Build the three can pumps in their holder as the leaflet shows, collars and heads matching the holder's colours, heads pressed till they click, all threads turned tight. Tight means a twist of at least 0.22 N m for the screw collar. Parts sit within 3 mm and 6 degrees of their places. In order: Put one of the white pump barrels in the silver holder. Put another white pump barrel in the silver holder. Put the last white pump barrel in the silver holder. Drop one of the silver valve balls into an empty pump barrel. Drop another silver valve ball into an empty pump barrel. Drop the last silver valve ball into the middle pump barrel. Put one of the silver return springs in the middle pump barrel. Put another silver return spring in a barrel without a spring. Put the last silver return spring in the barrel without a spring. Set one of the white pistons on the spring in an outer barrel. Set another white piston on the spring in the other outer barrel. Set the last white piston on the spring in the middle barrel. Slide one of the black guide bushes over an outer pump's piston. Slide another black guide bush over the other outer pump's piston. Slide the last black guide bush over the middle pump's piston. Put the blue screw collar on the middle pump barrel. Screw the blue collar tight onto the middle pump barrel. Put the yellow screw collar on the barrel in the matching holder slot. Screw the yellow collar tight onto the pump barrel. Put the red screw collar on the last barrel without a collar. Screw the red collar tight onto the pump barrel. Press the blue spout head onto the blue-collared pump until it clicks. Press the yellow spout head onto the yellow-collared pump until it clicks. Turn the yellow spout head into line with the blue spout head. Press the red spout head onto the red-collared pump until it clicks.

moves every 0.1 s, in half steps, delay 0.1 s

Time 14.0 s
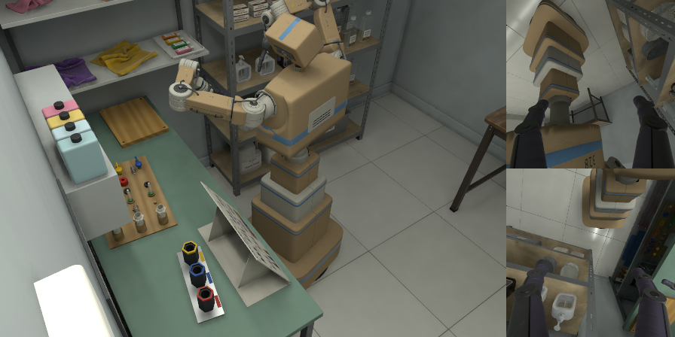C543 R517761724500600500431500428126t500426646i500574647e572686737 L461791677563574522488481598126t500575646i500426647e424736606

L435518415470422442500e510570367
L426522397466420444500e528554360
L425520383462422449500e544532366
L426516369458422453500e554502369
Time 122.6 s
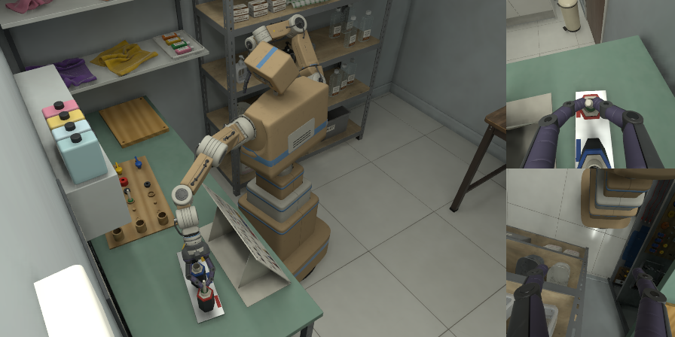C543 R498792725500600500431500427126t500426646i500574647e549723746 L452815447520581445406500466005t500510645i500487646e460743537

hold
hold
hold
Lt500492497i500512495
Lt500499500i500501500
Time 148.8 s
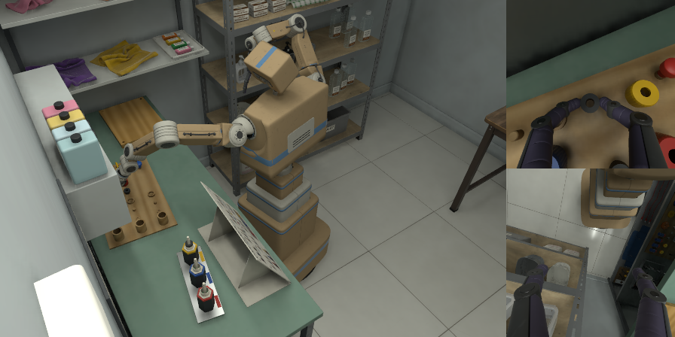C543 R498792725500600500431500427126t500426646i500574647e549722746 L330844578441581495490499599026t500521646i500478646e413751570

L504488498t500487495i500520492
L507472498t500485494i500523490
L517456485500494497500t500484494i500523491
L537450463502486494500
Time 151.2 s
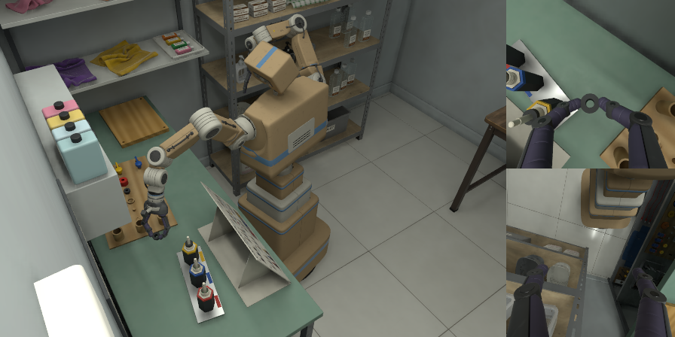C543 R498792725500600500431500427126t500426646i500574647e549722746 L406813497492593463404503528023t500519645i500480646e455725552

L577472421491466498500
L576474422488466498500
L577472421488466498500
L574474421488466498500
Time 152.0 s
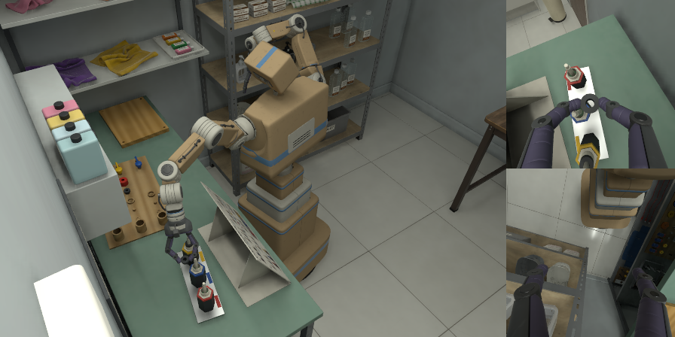C543 R498792725500600500431500427126t500426646i500574647e549722746 L437802463514586452402504478023t500519645i500480646e456730547

L569484427483470502500
L556502440486476501500
L540516460489484501500
L519524479493492499500
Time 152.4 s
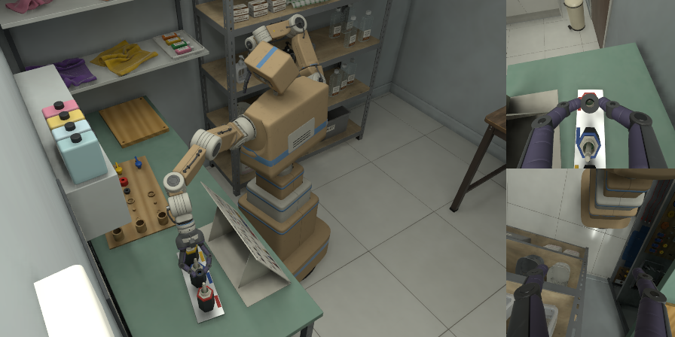C543 R498792725500600500431500427126t500426646i500574647e549722746 L451801449523582448409500460023t500519645i500480646e454739541

L508520493
hold
hold
hold
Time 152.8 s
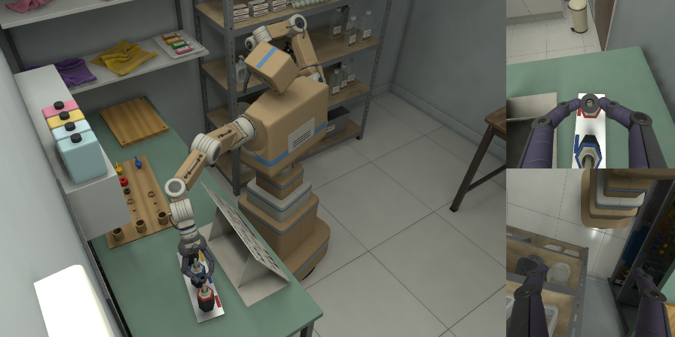C543 R498792725500600500431500427126t500426646i500574647e549722746 L452804447525581446409500458023t500519645i500480646e454742539

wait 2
L502502501
L502508501
L503516500
L503526500
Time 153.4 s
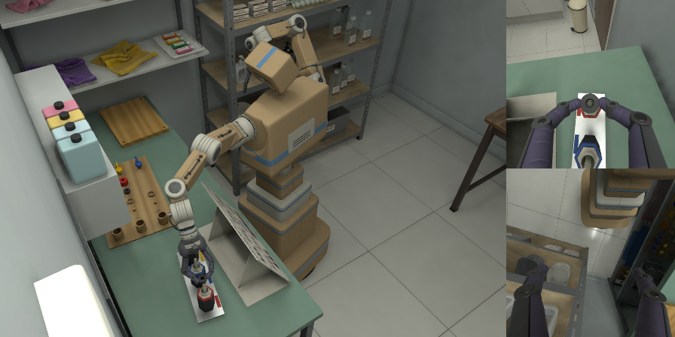C543 R498792725500600500431500427126t500426646i500574647e549722746 L452806447525581446409500458023t500519645i500480646e454742539

L504538501
L504546501
L503546500500500500500
L502542501
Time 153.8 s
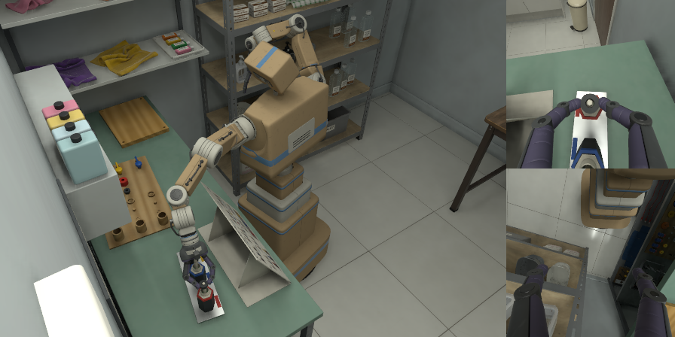C543 R498792725500600500431500427126t500426646i500574647e549722746 L452813447525581446409500458023t500519645i500480646e455745537

L502532501
L502520501
L504510501
hold
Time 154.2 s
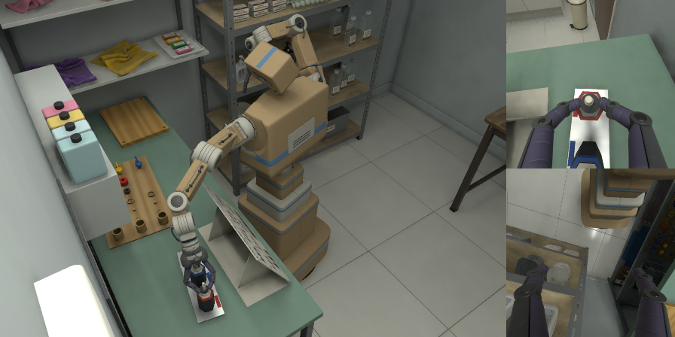C543 R498792725500600500431500427126t500426646i500574647e549722746 L452821447525581446409500458023t500519645i500480646e455748536

hold
L502496501
hold
Lt500492497i500512496
Lt500501500i500501500
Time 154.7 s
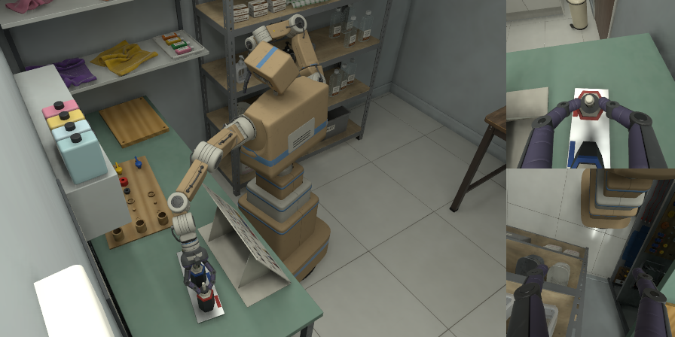C543 R498792725500600500431500427126t500426646i500574647e549722746 L452821447525581446409500458023t500519645i500480646e455748535

Lt500502500i500498500
Lt500504500i500496500
L503488500t500506500i500495500
L503472500t500506500i500495500
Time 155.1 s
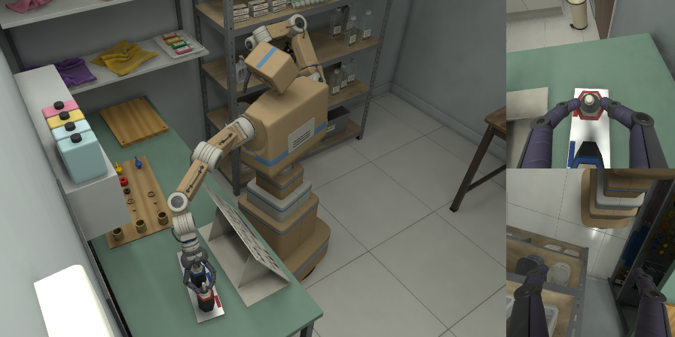C543 R498792725500600500431500427126t500426646i500574647e549722746 L452821447525581446409500458028t500522645i500477646e455748535

L499446504i500497500
L493418515503502500500
L480410535506504499500t500502500i500498500
L462424559508508499500
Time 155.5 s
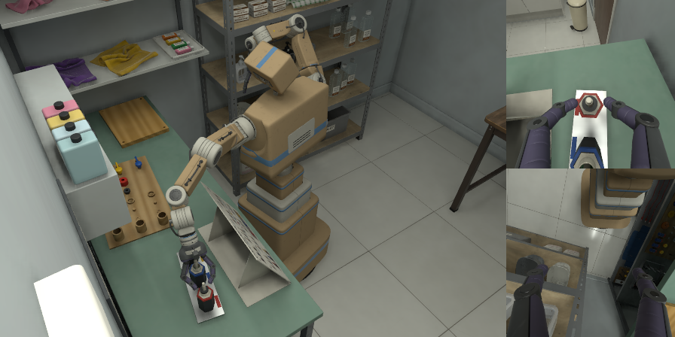C543 R498792725500600500431500427126t500426646i500574647e549722746 L451811448525581447409500458038t500528645i500473646e455743538

L448456577508510499500
L440484587511512499500
L437508591513514500500
L437516593513514500500
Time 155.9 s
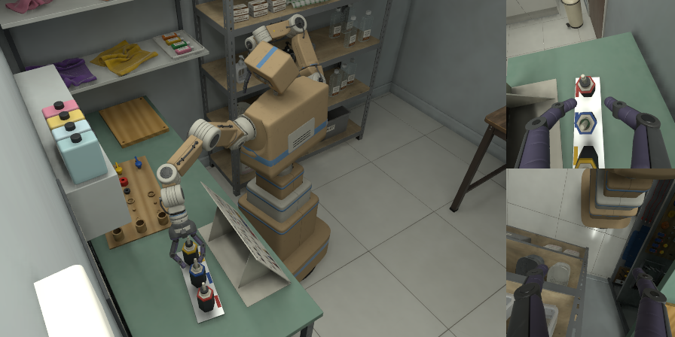C543 R498792725500600500431500427126t500426646i500574647e548722746 L441801463522583449406503465041t500529646i500471646e453731547

L439518592511512499500
L437520593511512499500
L436520592512514502500
L439518592512514502500
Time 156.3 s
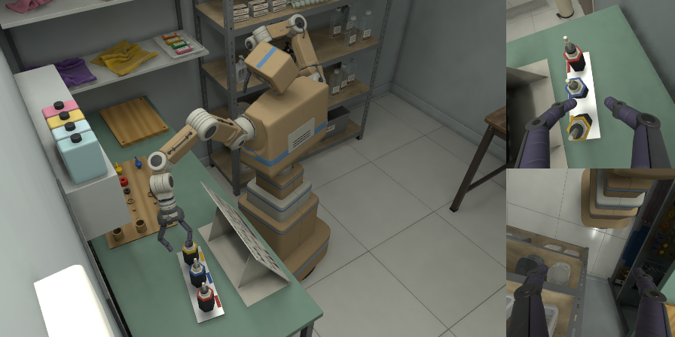C543 R498792725500600500431500427126t500426646i500574647e549722746 L428805480519586453404506473042t500529646i500471646e451725554

L437520593513514500500
L437520593513514500500
L437520593512514502500
L437518593510514500500
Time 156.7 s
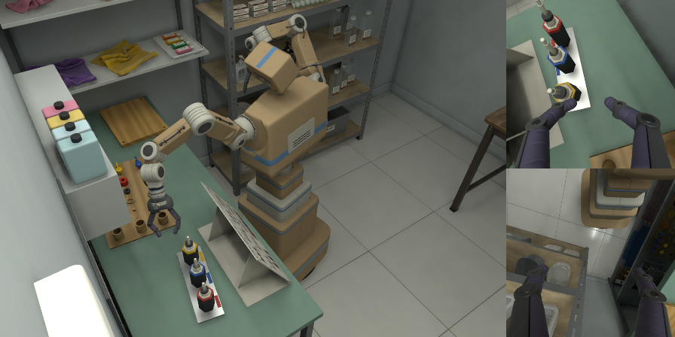C543 R498792725500600500431500427126t500426646i500574647e549722746 L413810501514590458402508485042t500529646i500471646e447723558

L437518593510514500500
L437518591510514503500
L437518591510514503500
L438518589509514502500
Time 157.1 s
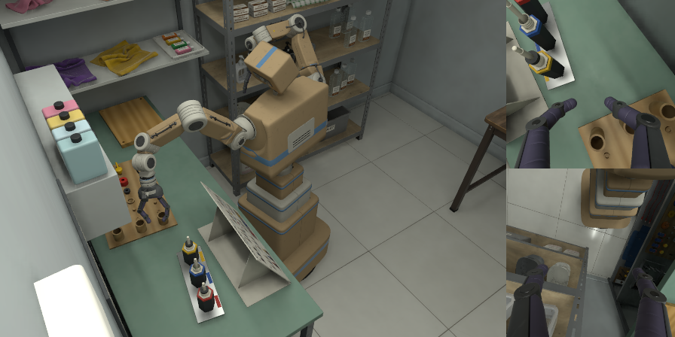C543 R498792725500600500431500427126t500426646i500574647e549722746 L399814521509592463400508495042t500529646i500471646e441723563

L439518592509514502500
L439518592509514502500
L438518589510514503500
L438518589510514503500
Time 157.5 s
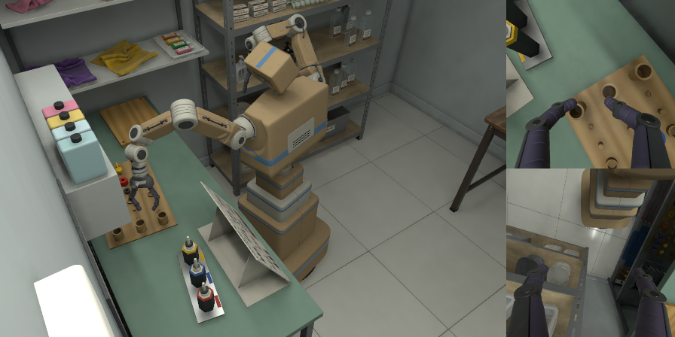C543 R498792725500600500431500427126t500426646i500574647e549722746 L387818538505594467400507504042t500529646i500471646e433726568

L437516591509514502500
L440516590507516503500
L436518592509516505500
L438518589509514505500
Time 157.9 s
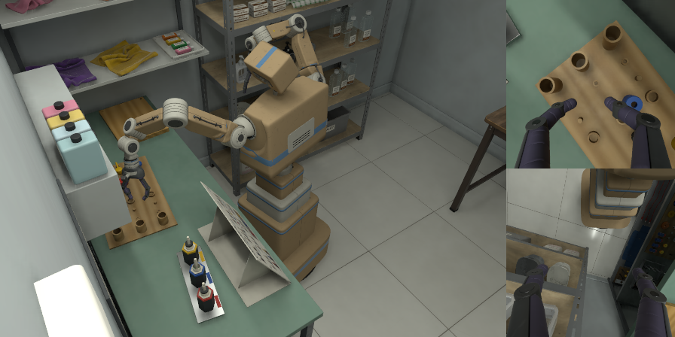C543 R498792725500600500431500427126t500426646i500574647e549722746 L372823559501596472402506516042t500529646i500471646e423730577

L438516589507514503500
L439516592507516503500
L442522584506516505500
L456534564506512505500
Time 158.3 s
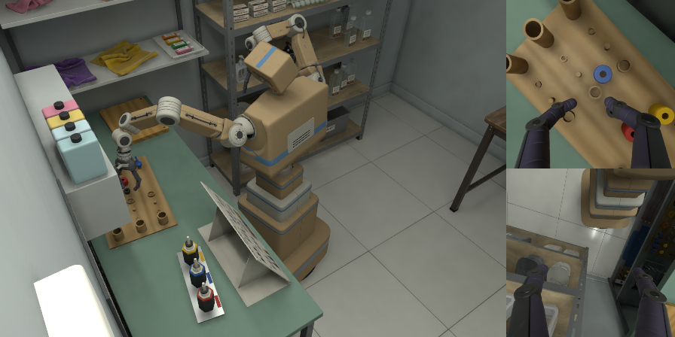C543 R498792725500600500431500427126t500426646i500574647e549722746 L358827578497597477404503527042t500529646i500471646e415736589

L472536541505508504500
L489532520
L498520506
hold
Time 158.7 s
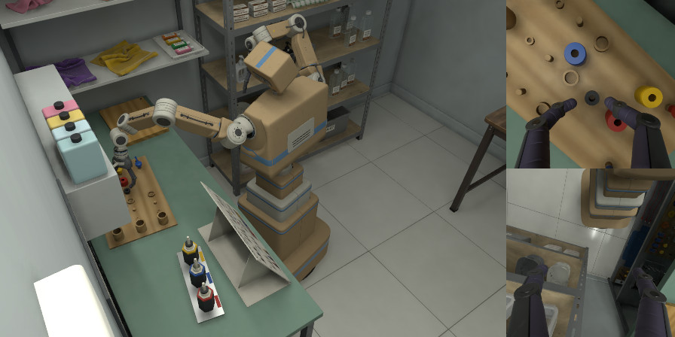C543 R498792725500600500431500427126t500426646i500574647e549722746 L351835588494598480406501533042t500529646i500471646e410743595

hold
hold
hold
hold
L503506500
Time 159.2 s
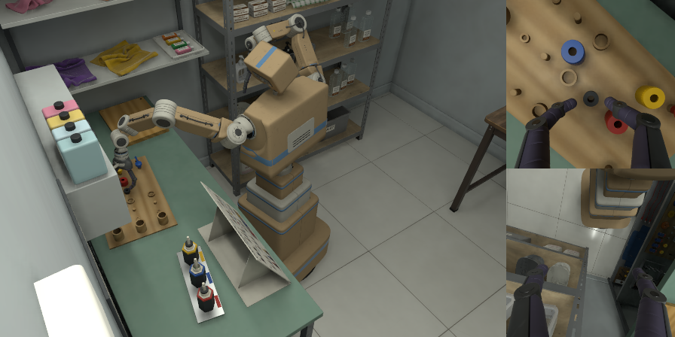C543 R498792725500600500431500427126t500426646i500574647e549722746 L351836588493598480406500533042t500529646i500471646e410744595

L504522501
L504532501t500496500i500504500
L504532501
L503522503t500496500i500504500
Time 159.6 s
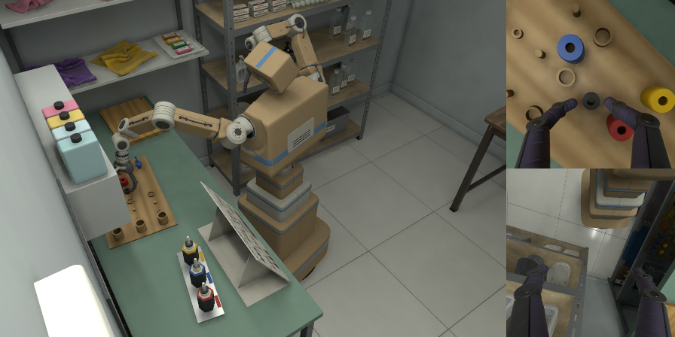C543 R498792725500600500431500427126t500426646i500574647e549722746 L351842589494598480406500533038t500527645i500473646e409746595

Lt500496501i500504501
Lt500496501i500504501
L503496500t500496500i500505500
Lt500494500i500506500
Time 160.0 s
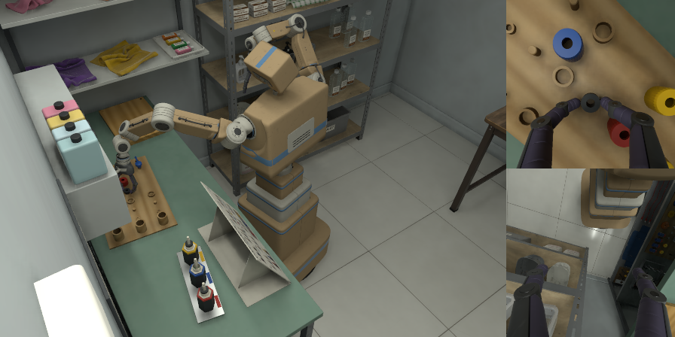C543 R498792725500600500431500427126t500426646i500574647e549722746 L351844589493598480406500533029t500523646i500477647e408748595

Lt500497500i500503500
Lt500494498i500509497
L504488498t500488495i500519493
L505470497t500484493i500525489
L516448487500496503500
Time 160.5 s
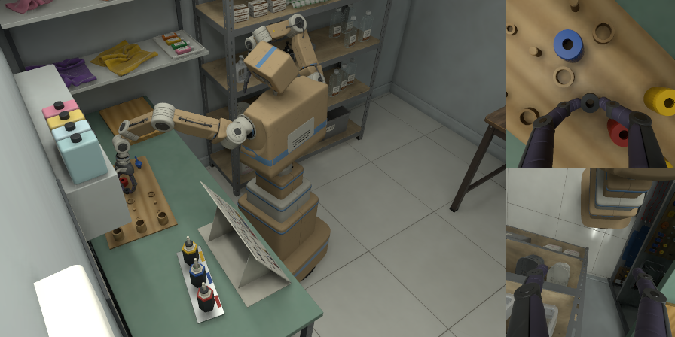C543 R498792725500600500431500427126t500426646i500574647e549722746 L351843589494598480406500533023t500519646i500480647e408748595

L532430464502490501500t500484493i500525489
L551432441502486501500t500484494
L564450421501482498500
L573464410501480498500
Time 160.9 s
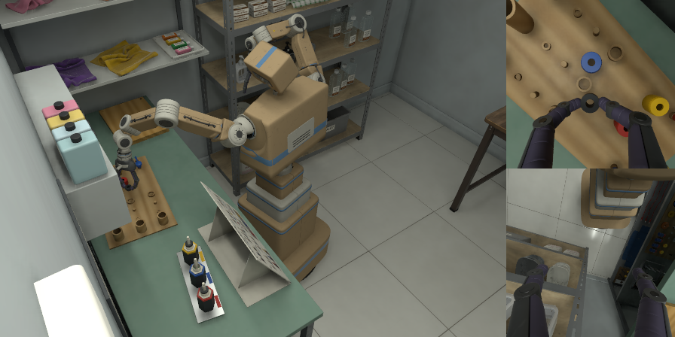C543 R498792725500600500431500427126t500426646i500574647e549722746 L358831580493598481403498526022t500519646i500480646e414738587

L575468407501478498500
L575468407498478499500
L575470407500478497500
L576470409500478497500
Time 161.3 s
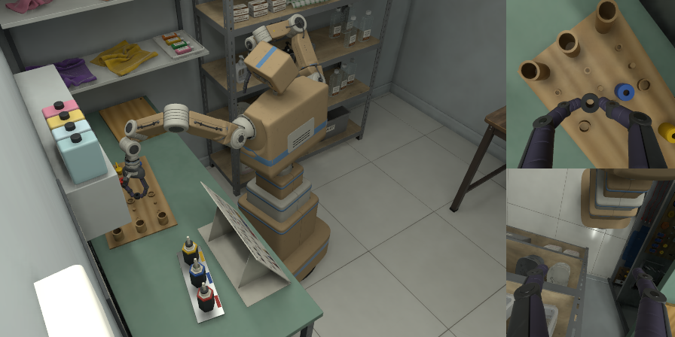C543 R498792725500600500431500427126t500426646i500574647e549722746 L373825561496598482401498511022t500519646i500480646e426732570

L575468407500478497500
L575468407498478499500
L574470408498478499500
L576470409498478499500
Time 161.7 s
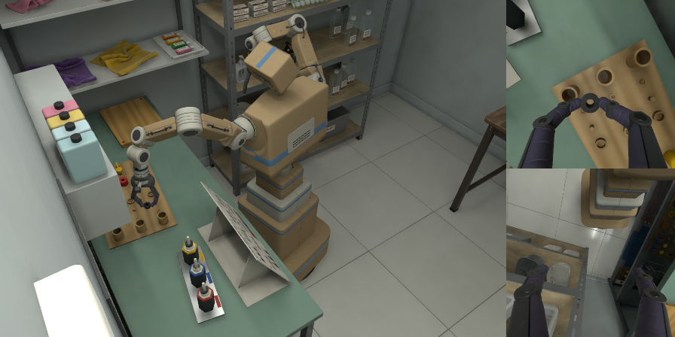C543 R498792725500600500431500427126t500426646i500574647e549722746 L388819542500598482400499496022t500519646i500480646e439728560

L576468409498478499500
L572468411498478499500
L573470410498478499500
L574470408498478499500
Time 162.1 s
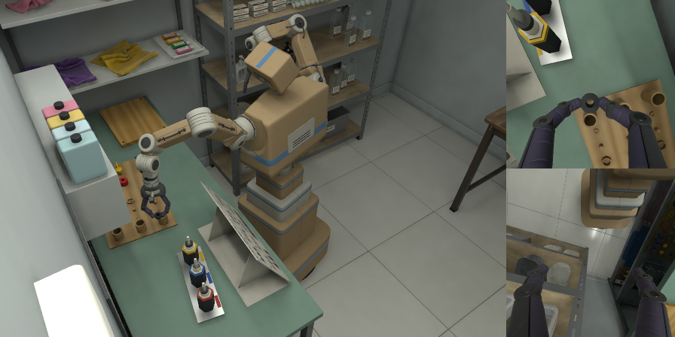C543 R498792725500600500431500427126t500426646i500574647e549722746 L403814523503598482402499480022t500519646i500480646e451725554

L574470408498480499500
L573468410498480499500
L572470411498478499500
L572470411498478499500
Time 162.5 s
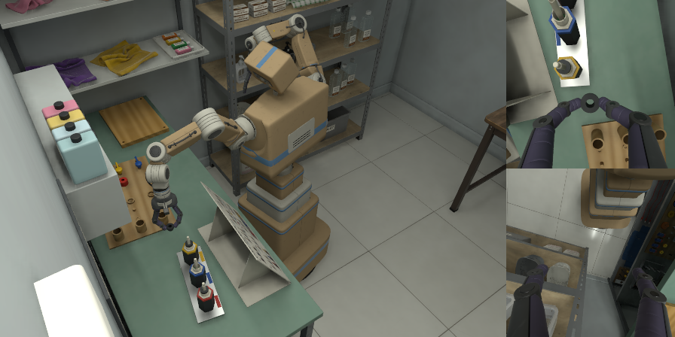C543 R498792725500600500431500427126t500426646i500574647e549722746 L418808504506598483406500466022t500519646i500480646e457725552

L574470408498478499500
L573470410497480500500
L573470410496480499500
L568480419497480497500
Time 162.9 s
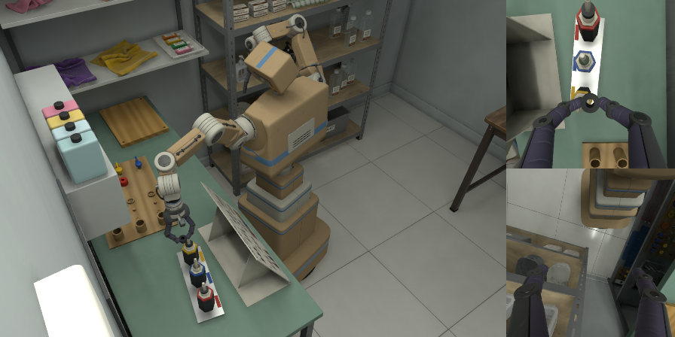C543 R498792725500600500431500427126t500426646i500574647e549722746 L433802485508598484413499452022t500519646i500480646e457728548

L559496427497482497500
L541512449498488499500
L520522475
L508518493
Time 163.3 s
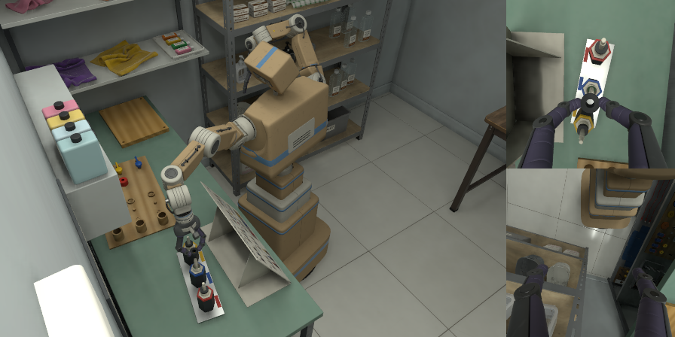C543 R498792725500600500431500427126t500426646i500574647e549722746 L443803472511598484418500442022t500519646i500480646e453737542

L504510501497500500500
hold
hold
hold
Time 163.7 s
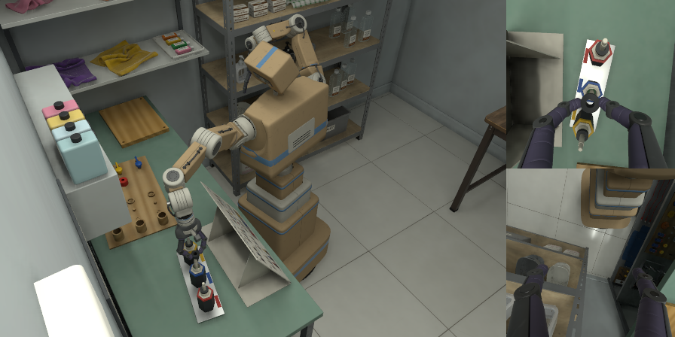C543 R498792725500600500431500427126t500426646i500574647e549722746 L444805472511598483418499442022t500519646i500480646e455738542

hold
L500500500
L498504499501500498500
L498516496
L500528497
L503540500
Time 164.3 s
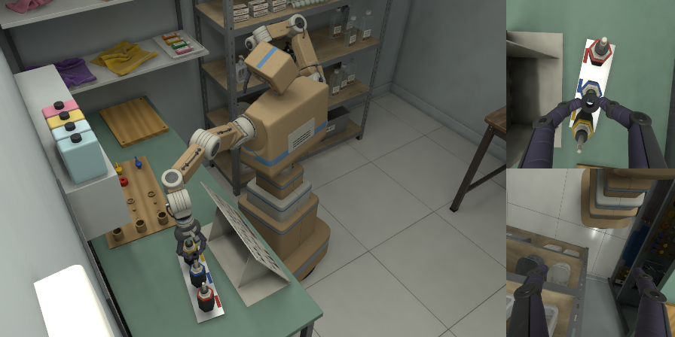C543 R498792725500600500431500427126t500426646i500574647e549722746 L443807471512598484418501442022t500519646i500480646e453739541

L504546501
L503544500
L502536501
L502526501
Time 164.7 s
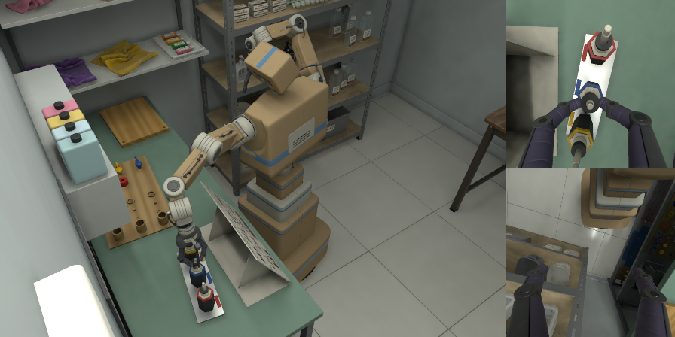C543 R498792725500600500431500427126t500426646i500574647e549722746 L443816471512598484418500442022t500519646i500480646e455742539

L502516501
L504510501
hold
L503498500
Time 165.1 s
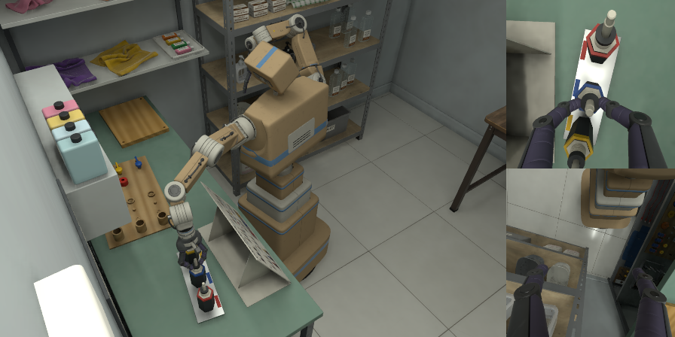C543 R498792725500600500431500427126t500426646i500574647e549722746 L443821471512598484418500442022t500519646i500480646e456743538

hold
hold
Lt500492497i500513496
Lt500499500i500501500
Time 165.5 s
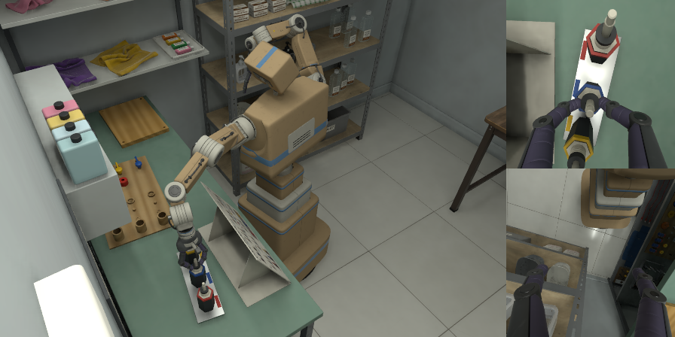C543 R498792725500600500431500427126t500426646i500574647e549722746 L443821471512598484418500442022t500519646i500480646e456744538

Lt500502500i500498500
Lt500504500i500496500
L502488501t500507500i500494500
L502472501t500506500
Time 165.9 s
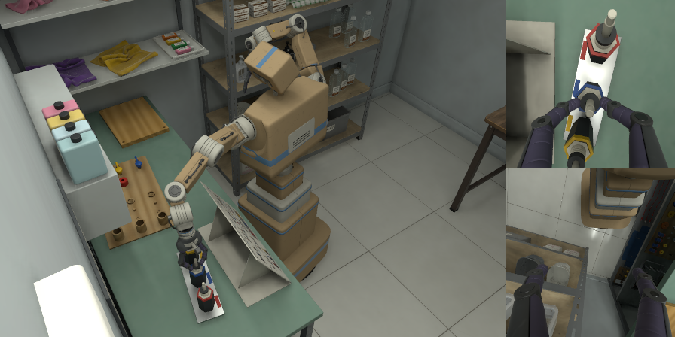C543 R498792725500600500431500427126t500426646i500574647e549722746 L443821471512598484418500442027t500521646i500478647e456744538

L499448504499502502500i500497500
L493422512499506502500
L479414529502512501500t500508500i500492500
L457430550503522503500
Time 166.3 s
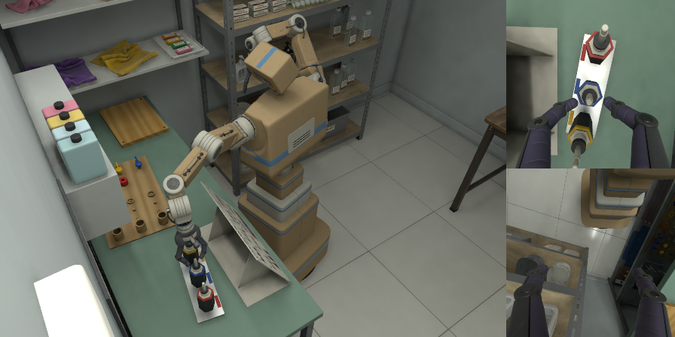C543 R498792725500600500431500427126t500426646i500574647e549722746 L442811472511598483417500444038t500528646i500473647e455738541

L442460566502530504500t500506500
L432488574502536504500
L431510576502538504500
L428520576501538506500
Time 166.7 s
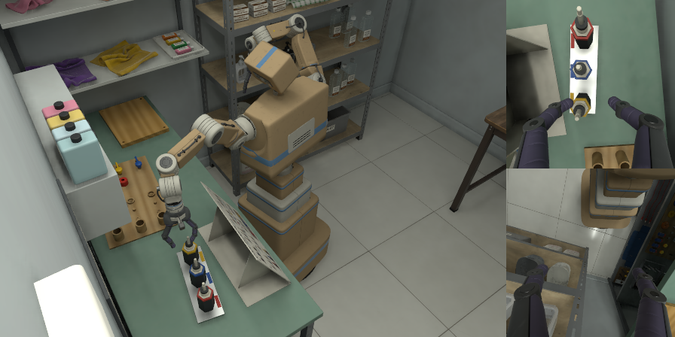C543 R498792725500600500431500427126t500426646i500574647e548722746 L430802485506598481408499461053t500535646i500465647e456728549

L429522579501536506500
L429522579501536506500
L429522579499538504500
L429522579498538506500
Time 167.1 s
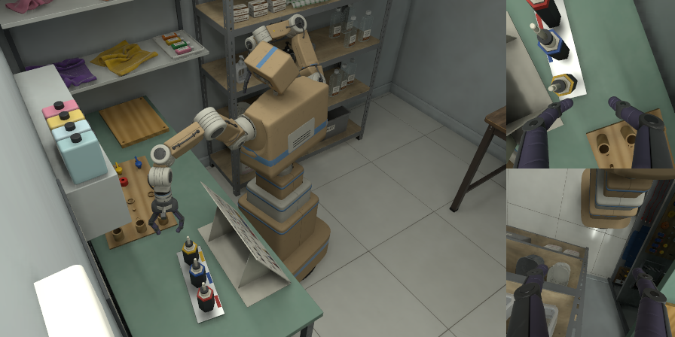C543 R498792725500600500431500427126t500426646i500574647e548722746 L417806499500598480401496484054t500536646i500465647e458724552

L430522577498536506500
L429522579496538505500
L427522577495538503500
L428522576495536503500
